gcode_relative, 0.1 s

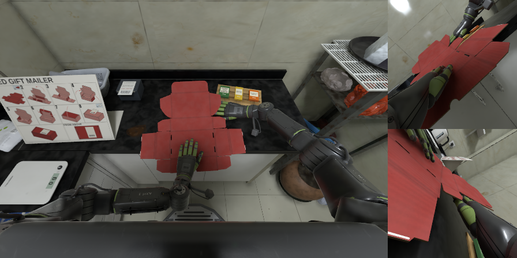R 608 -159 792, 43 31 -85, 7 93 37, 29, tips 55 104 74, 27 142 98, 4 153 102, -18 145 97, -40 121 88. L 358 10 746, 41 -5 -91, -90 13 -41, 33, tips 55 -103 75, 26 -145 94, 3 -157 97, -19 -147 95, -40 -123 85. Base. Head 0 55. Camera 94 -2 1412, 57 0 -82, 0 -100 0

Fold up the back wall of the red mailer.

T1 G91 G1 X-5.8 Y6.8 Z7.9 A-0.2 B0.3 C0.2 S29.6
T2 G91 G1 X0.0 Y0.0 Z0.0 A0.0 B0.0 C0.0 S17.8
T2 M100 (ring) 0.7 1.9 0.9
